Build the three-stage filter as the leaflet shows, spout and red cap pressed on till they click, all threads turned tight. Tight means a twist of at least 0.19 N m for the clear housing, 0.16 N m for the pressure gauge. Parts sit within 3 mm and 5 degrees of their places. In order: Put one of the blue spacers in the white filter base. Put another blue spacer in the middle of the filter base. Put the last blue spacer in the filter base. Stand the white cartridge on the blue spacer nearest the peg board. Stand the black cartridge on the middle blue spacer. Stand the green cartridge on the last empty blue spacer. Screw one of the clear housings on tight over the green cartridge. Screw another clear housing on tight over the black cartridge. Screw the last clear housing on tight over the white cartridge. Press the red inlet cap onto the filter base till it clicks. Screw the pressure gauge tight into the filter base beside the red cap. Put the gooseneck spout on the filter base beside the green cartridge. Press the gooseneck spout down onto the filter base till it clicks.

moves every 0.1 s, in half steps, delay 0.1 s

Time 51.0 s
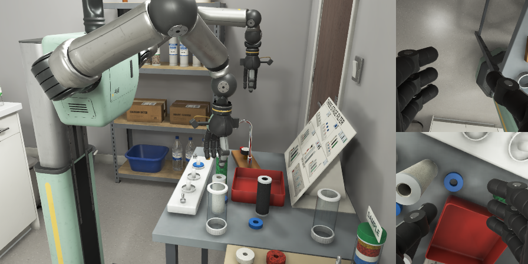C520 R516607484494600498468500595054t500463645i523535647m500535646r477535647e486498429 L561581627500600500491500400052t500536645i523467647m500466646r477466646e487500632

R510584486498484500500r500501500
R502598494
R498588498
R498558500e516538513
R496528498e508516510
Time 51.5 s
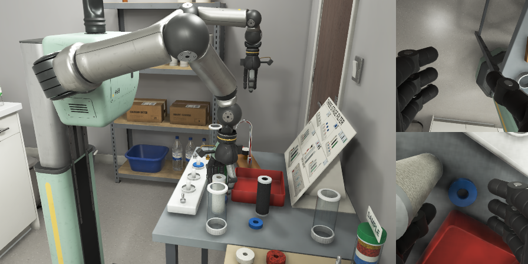C520 R519631481493600496458500591055t500463645i523535647m500536646r477536647e492512433 L561581627499600500491500400052t500536645i523467647m500466646r477466646e487500632

hold
hold
R498498498
hold
hold
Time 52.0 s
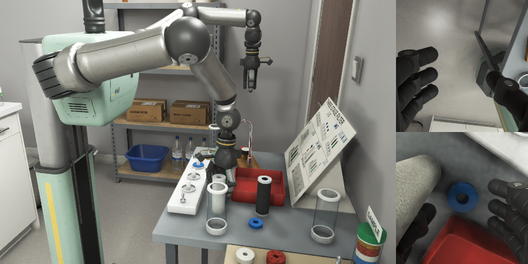C520 R518632481494600496458501591056t500462645i523535647m500536646r477536647e493512433 L561580627500600500491500400052t500536645i523467647m500466646r477466646e487500632

R500498498
R500498500
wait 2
R498500498
hold
R498506496
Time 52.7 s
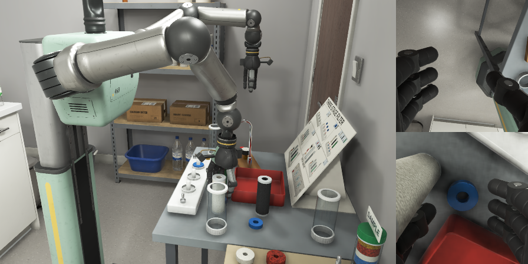C520 R519632481494600496458501591056t500462645i523535647m500536646r477536647e493513433 L561580627499600500491500400052t500536645i523467647m500466646r477466646e487500632

R498520496502500500500
R498530496
R498534496e508544492
R498526498e506542490
hold
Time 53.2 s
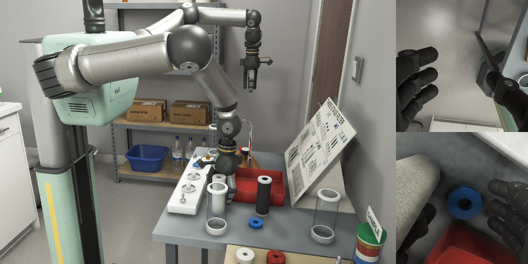C520 R519638481493600497458500591056t500462645i523535647m500536646r477536647e494518432 L561581627500600500491500400052t500536645i523467647m500466646r477466646e487500632

R498502498500502500500
hold
hold
hold
Rt500503500i500496499m500497500r500497500
Rt500507500i500493499m500493500r500493500
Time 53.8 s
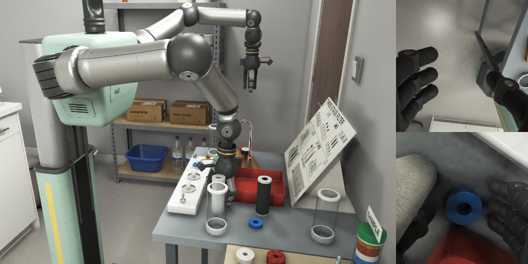C520 R519639481493600498459499591056t500462645i523535647m500536646r477535646e494521431 L561580627500600500491500400052t500536645i523467647m500466646r477466646e487500631

Rt500510500i500490500m500490500r500490500
Rt500511500i500490500m500489500r500489500
Rt500505500i500496500m500495500r500490500
Rt500501500i500496500m500499500r500496500
Rt500499500i500498500r500496501
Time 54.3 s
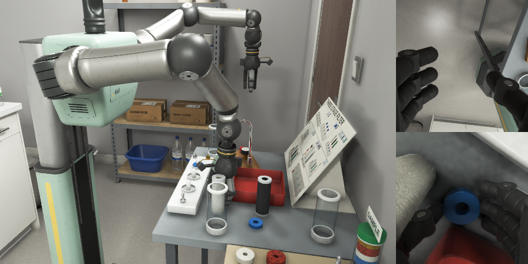C520 R519639481493600498459499591037t500472645i523524646m500526647r477527646e494521431 L561581627499600500491500400052t500536645i523467647m500466646r477466646e487500631

Rt500506499m500496499r500499500
Rt500512497i500496499m500493499r500497500
Rt500517495i500493498m500490498r500494499
R498494496i500494498m500489497r500494498
R498480496t500514496i500495499m500485497r500493499
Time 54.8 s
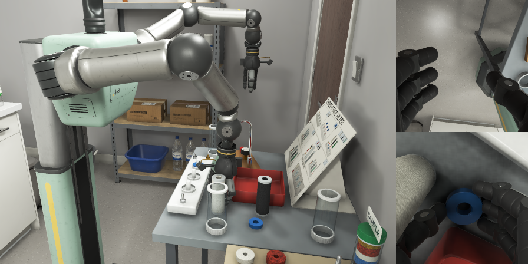C520 R519639481493600498459499591034t500476644i523518645m500528647r477522646e494521431 L561580627500600500491500400052t500536645i523467647m500466646r477466646e487500631

R498468498i500496499m500482495
R496462500
R496470500i500496499m500480495r500497499
hold
Rt500511497i500498500m500485497r500499500
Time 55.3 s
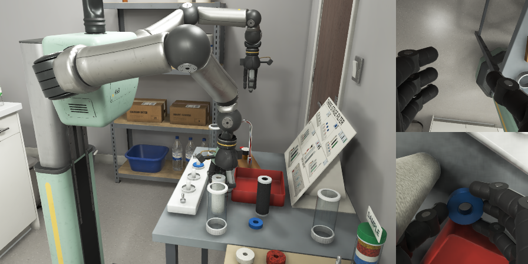C520 R519632481493600498459500591034t500477644i523516645m500529647r477518645e493516430 L561580627500600500491500400052t500536645i523467647m500466646r477466646e487500632

Rt500510497i500499500m500487497r500501500
Rt500509497i500500501
R496486498t500507498i500501500m500488497r500502500
R496464498t500506499m500489498
R494434502t500505499
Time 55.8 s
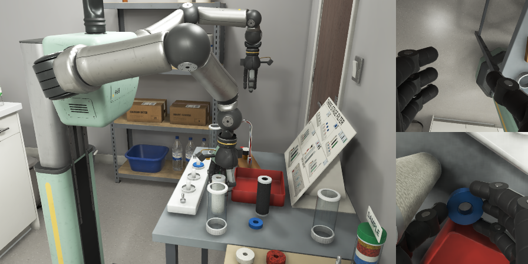C520 R519630481493600498459499591034t500477644i523517645m500529648r477519645e492516430 L561581627499600500491500400052t500536645i523467647m500466646r477466646e487500632

R490404506500504500500t500506498m500485496e480440495
R477400521500514502500t500507498e478438497
R457416541502526502500e484456505
R440450560502536504500t500509498i500499500r500499500
R426482574502546504500t500510497i500498500r500498500
